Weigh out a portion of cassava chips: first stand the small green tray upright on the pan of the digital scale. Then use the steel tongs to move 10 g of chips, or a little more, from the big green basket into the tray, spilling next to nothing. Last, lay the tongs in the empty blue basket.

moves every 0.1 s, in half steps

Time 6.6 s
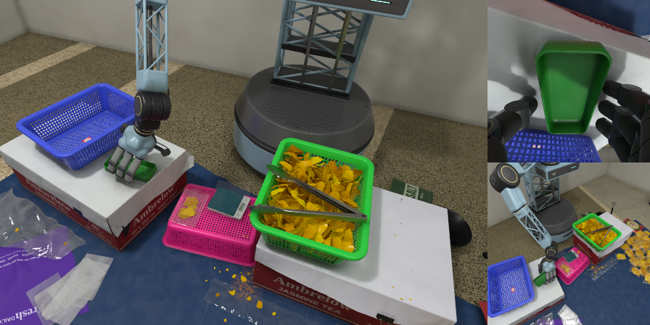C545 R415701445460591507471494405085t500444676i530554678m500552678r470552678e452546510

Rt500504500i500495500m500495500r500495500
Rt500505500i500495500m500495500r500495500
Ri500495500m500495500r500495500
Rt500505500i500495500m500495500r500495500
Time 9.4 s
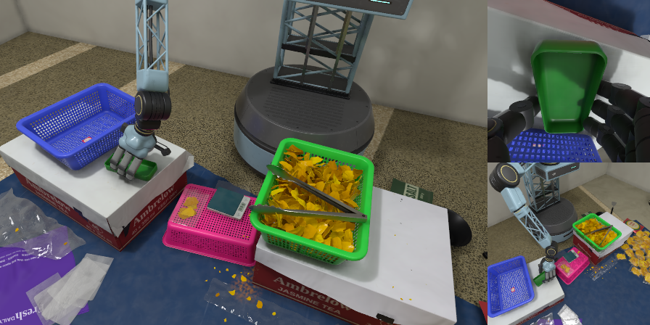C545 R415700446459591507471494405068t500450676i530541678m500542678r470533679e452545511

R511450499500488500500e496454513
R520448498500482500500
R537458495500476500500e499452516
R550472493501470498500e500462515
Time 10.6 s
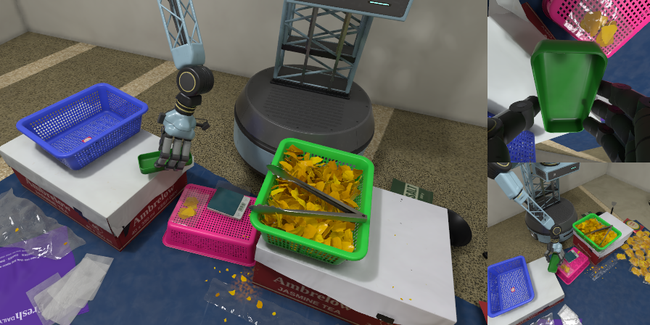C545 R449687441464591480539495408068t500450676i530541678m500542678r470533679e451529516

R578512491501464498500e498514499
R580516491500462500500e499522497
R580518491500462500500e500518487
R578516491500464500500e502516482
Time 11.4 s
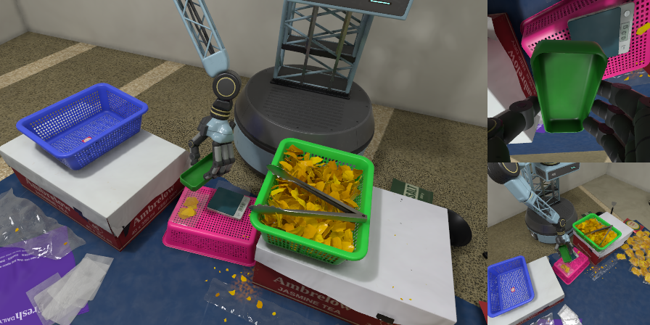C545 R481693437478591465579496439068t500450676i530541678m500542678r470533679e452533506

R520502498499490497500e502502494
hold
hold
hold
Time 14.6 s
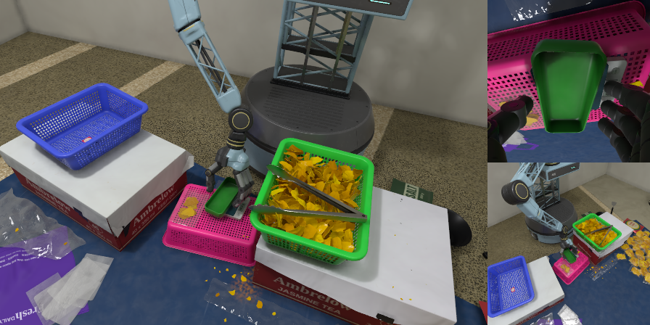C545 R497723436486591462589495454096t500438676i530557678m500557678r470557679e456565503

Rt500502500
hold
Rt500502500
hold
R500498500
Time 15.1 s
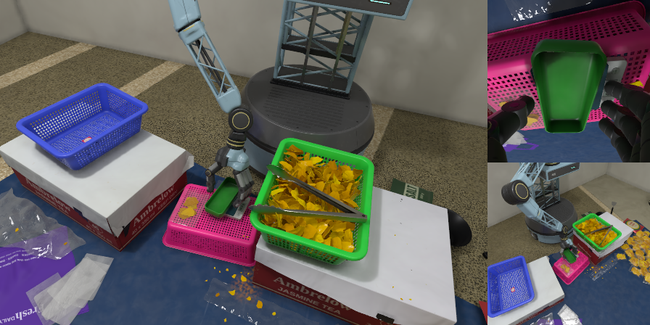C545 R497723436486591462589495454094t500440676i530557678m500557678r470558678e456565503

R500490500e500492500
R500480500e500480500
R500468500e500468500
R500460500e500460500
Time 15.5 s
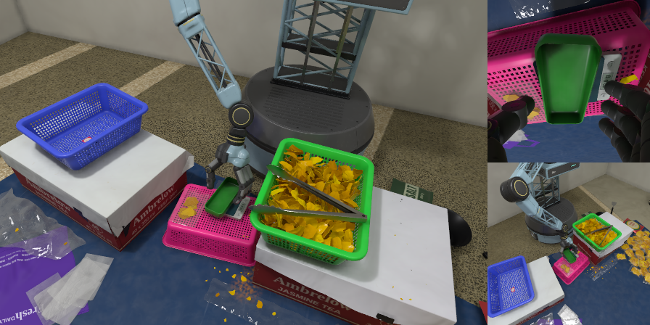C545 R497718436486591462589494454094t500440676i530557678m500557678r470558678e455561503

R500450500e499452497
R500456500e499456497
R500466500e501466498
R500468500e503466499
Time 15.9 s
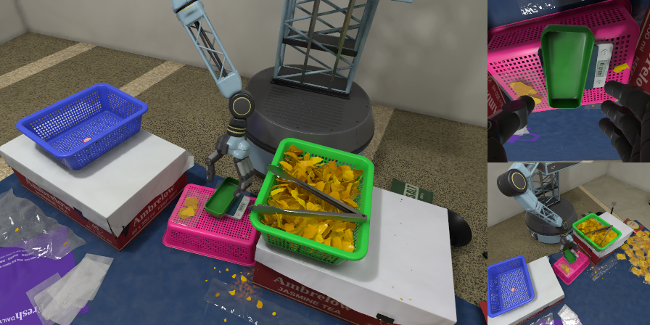C545 R497709436486591462589495454094t500440676i530557678m500557678r470558678e455551503

R500462500e502462501
R500456500e500456500
R500458500e500458500
R500458500e500460500
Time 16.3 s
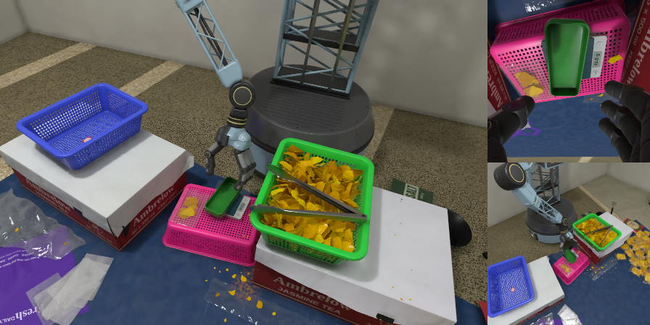C545 R497700436486591462589495454094t500440676i530557678m500557678r470558678e455542503

R500460500e500462500
R500462500e500464500
R500464500e500466500
R500468500e500468500
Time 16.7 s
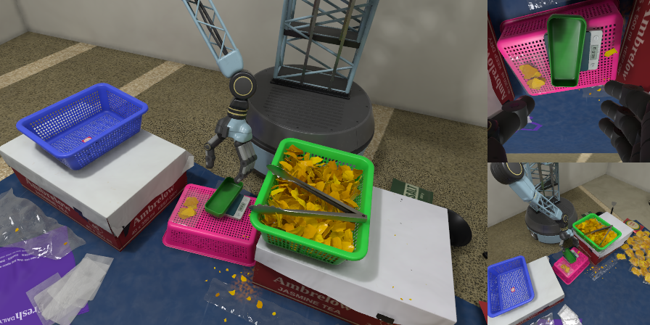C545 R497691436486591462589495454094t500440676i530557678m500557678r470558678e455534503

R500468500e500468500
R502468501e500468500
R500468500e500468500
R500468500e502470501
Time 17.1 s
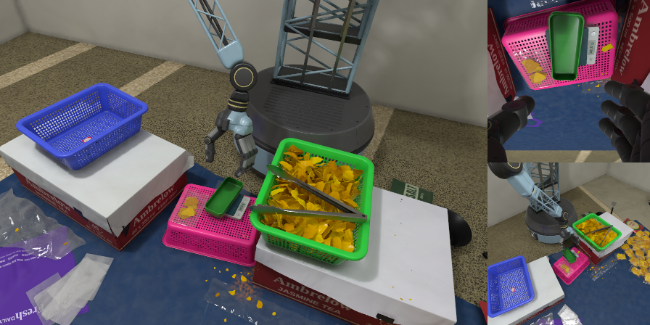C545 R497685436486591462589495454094t500440676i530557678m500557678r470558678e455527503

R500462500e502464501
R500458500e500458500
R500460500e501460498
R500464500e502466501
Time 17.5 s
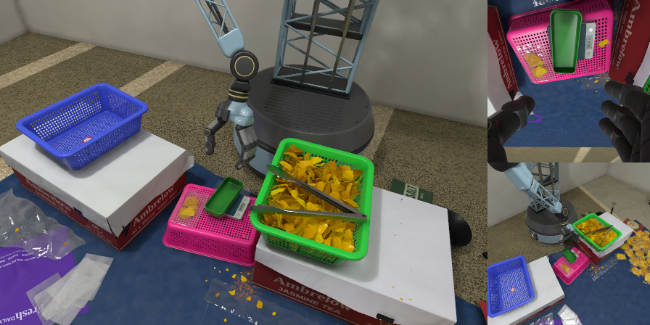C545 R497676436486591462589495454094t500440676i530557678m500557678r470558678e455519503

R500472500e503474503
R500484500
hold
hold
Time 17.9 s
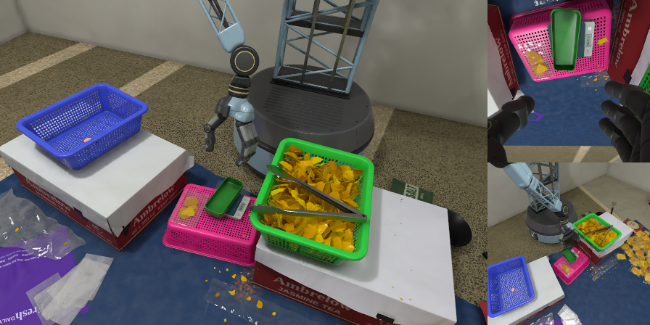C545 R497673436486591462589495454094t500440676i530557678m500557678r470558678e456515503

hold
hold
R506482495500504500500t500499500i500501500m500502500r500501500e501476475
R511462491503510499500t500496500i500505500m500505500r500504500e504456453
R517442484503518497500t500495500i500506500m500506500r500506500e503440451
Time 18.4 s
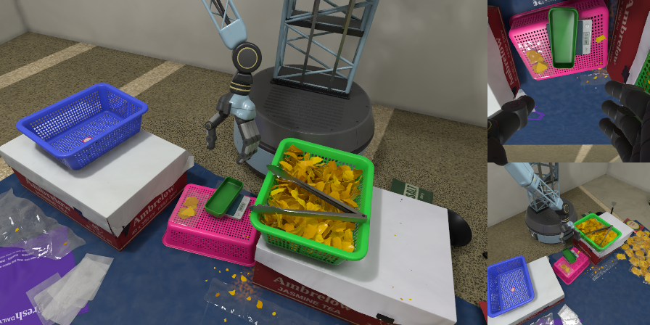C545 R498669435485592463587494451096t500439676i530559678m500558679r470559678e456510499

R523430480504522493500e502436461
R532422472504526493500e504436461
R540424466506530494500e509448457
R550434461507532492500e515464452
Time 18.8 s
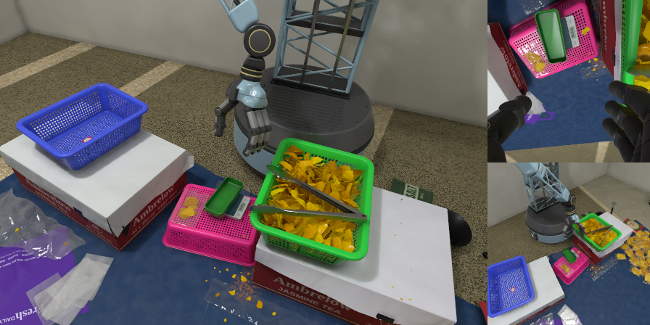C545 R505653430483593469576492435104t500435676i530563678m500563678r470563678e457498490

R555448457507532492500e519476445
R565462451505532491500e525494439
R573470447505532491500e527510441
R574474445507532492500e529518442
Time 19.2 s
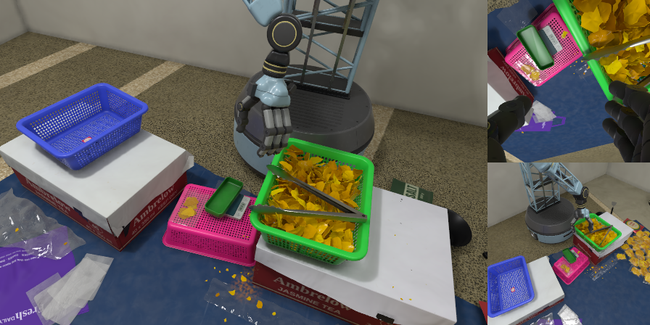C545 R518644420482596477557491418105t500435676i530563678m500563678r470563678e462496478

R574476445507532492500e531518441
R574474444505532491500e533514441
R575474446505534491500e534520446
R575474446505534491500e535524448
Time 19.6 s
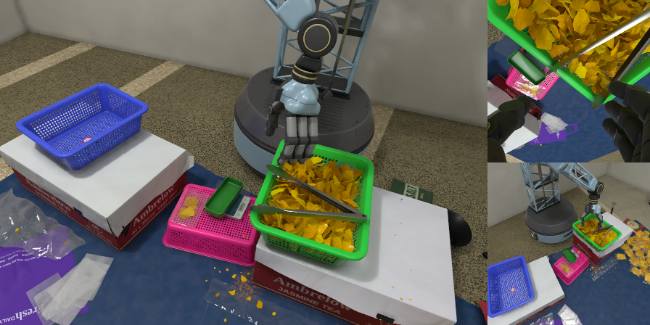C545 R535639408484598486533492406105t500435676i530563678m500563678r470564678e469500466

R574474445505532491500e534522452
R572474445505532491500e536522452
R573474447505532491500e540524452
R574474445505532491500e539526456
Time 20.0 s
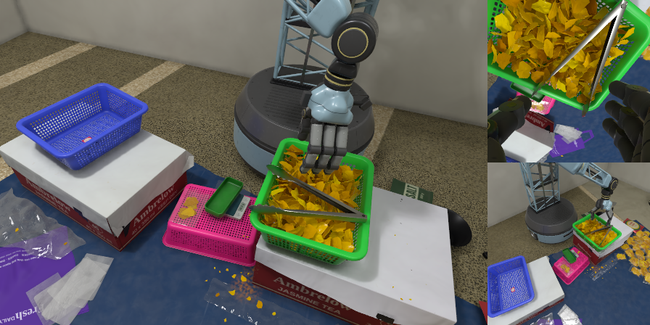C545 R551633396487599494509495401105t500435676i530563678m500563678r470564678e477505455

R571476447505532491500e541520454
R566478449505530491500e540520458
R560478456504528493500e536520465
R548484467502522494500
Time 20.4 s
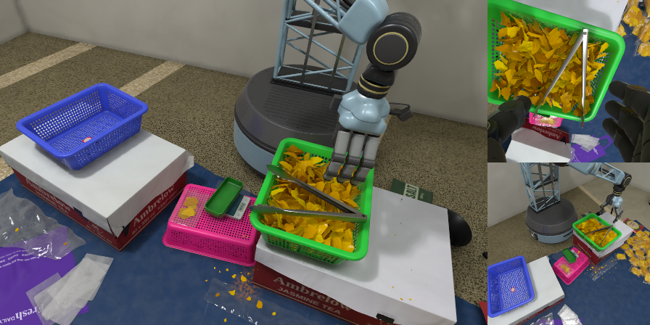C545 R564629387492600500488499401105t500435676i530563678m500563678r470564678e486509446

R535488475501514496500
R517494486501508498500
hold
hold
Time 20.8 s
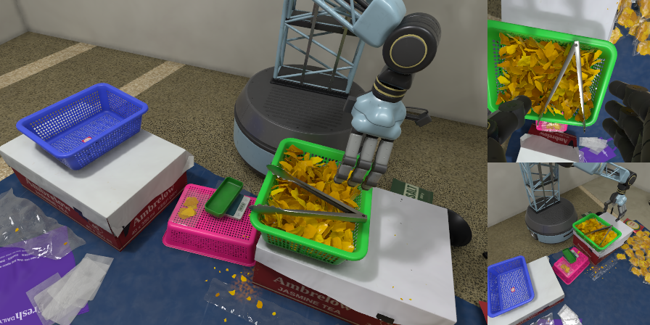C545 R570627383494600502478500403105t500435676i530563678m500563678r470564678e489510443

hold
hold
Re505474489
Re510452480
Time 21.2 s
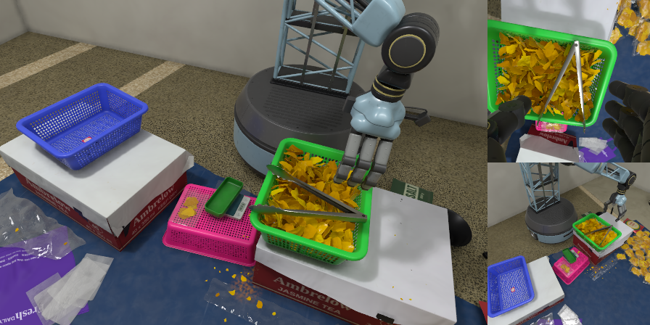C545 R570627382494600501478500402105t500435676i530563678m500563678r470564678e489508442

Re519442472
Re521442473
Re523440474
Re527444473
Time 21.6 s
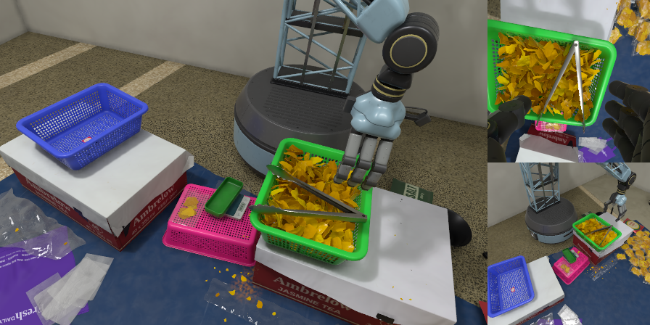C545 R570627382494600501478500402105t500435676i530563678m500563678r470564678e494495436

Re527446475
hold
Re530448478
Re542434471
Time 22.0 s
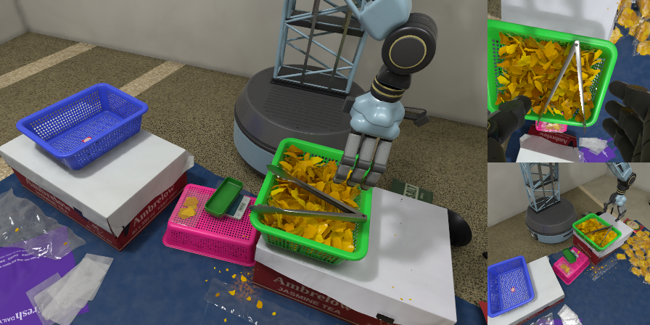C545 R570627382494600501478500402105t500435676i530563678m500563678r470564678e499485432

Re541438475
Re538454478
Re528464486
hold
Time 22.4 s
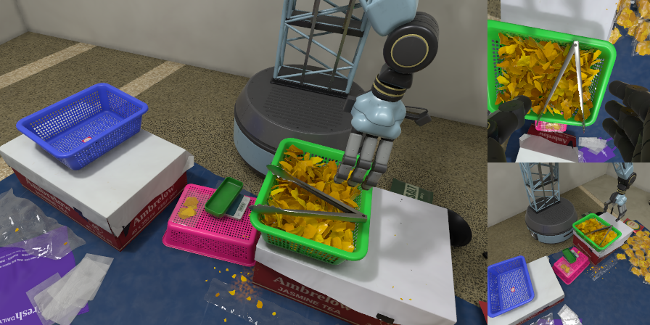C545 R570627382494600501478500402105t500435676i530563678m500563678r470564678e508474427

hold
hold
hold
hold
hold
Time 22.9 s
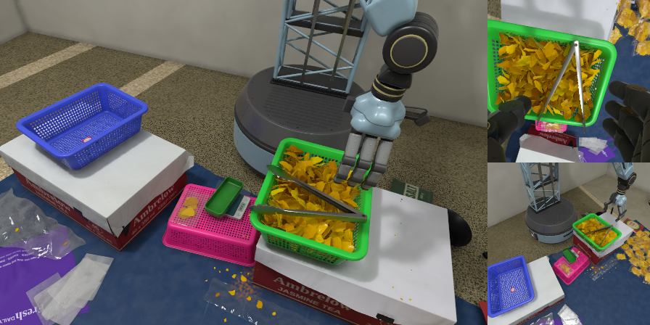C545 R570627382494600501478500402105t500435676i530563678m500563678r470564678e508474427

R500508500
R500520500e503518499
R500534500e500534500
R502546501e500546500
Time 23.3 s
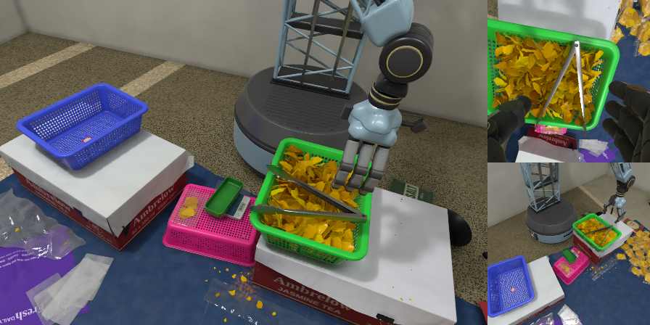C545 R570632382494600501478500402105t500435676i530563678m500563678r470564678e508478427

R500552500e501548498
R500544500e503540499
R500540500e500538500
R502536501e499538502
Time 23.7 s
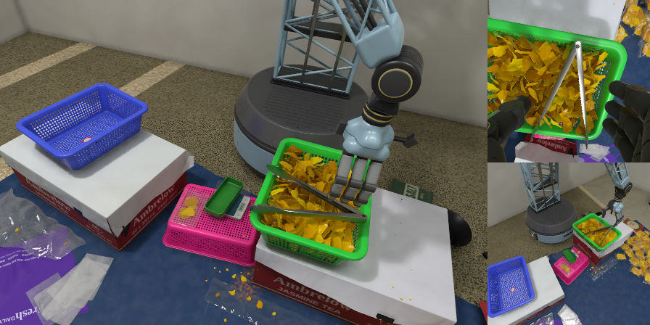C545 R570642383494600501478500402105t500435676i530563678m500563678r470564678e508488426

R500540500e499540502
R500542500e499542502
R500546500e500546500
R500544500e500544500
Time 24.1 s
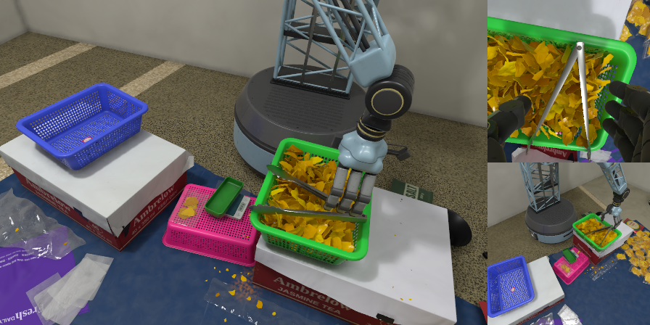C545 R570652382494600501478500402105t500435676i530563678m500563678r470564678e508498426

R500542500e499542502
R500534500e497536503
R500520500e497524503
Re497510501
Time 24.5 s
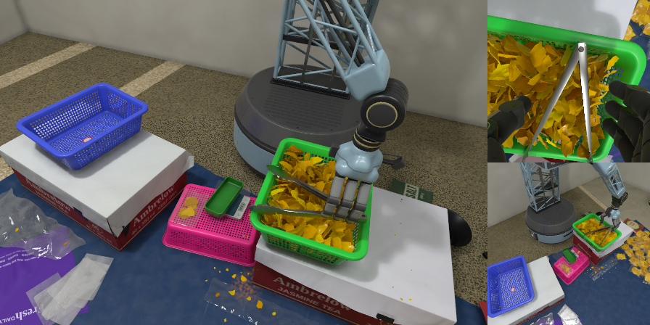C545 R570658382494600501478500402105t500435676i530563678m500563678r470564678e508505427

hold
hold
hold
hold
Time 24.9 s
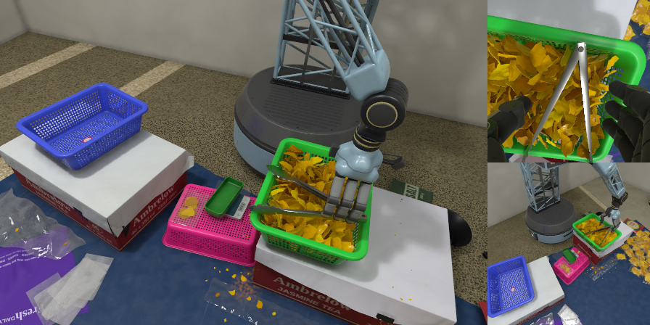C545 R570658382494600501478500402105t500435676i530563678m500563678r470564678e508505427

R489508503i500499500r500499500
R477518505500502500500
R473526506
R474530504499502497500
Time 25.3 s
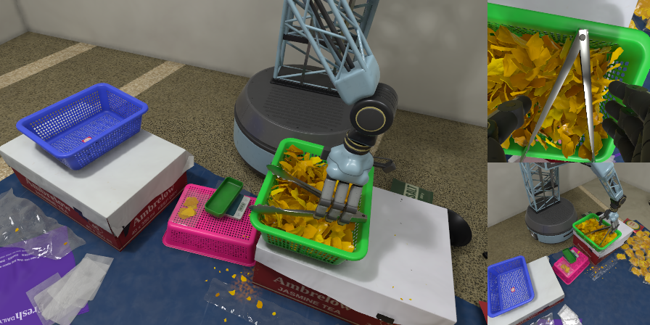C545 R566662383495600501477500403104t500435676i530563678m500563678r470563678e506507428

R478530504499502497500
R484528503500502500500
R491524503
R496516501
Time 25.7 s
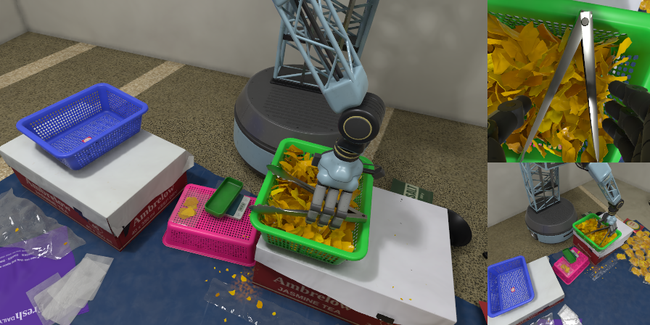C545 R562668384495600501476500403105t500435676i530562678m500563678r470563678e504512428

R498506499
R500502500
hold
hold
R500498500t500501500i500498500m500499500r500499500
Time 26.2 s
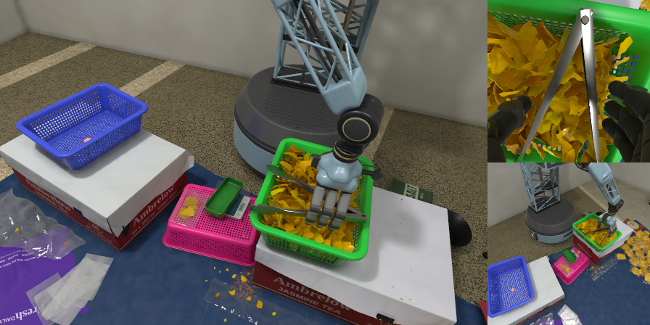C545 R562668384495600501476500403105t500435676i530562678m500563678r470563678e504512428

R500496500t500505500i500495500m500496500r500496500
hold
Ri500495500m500496500r500496500
Ri500495500m500496500r500496500
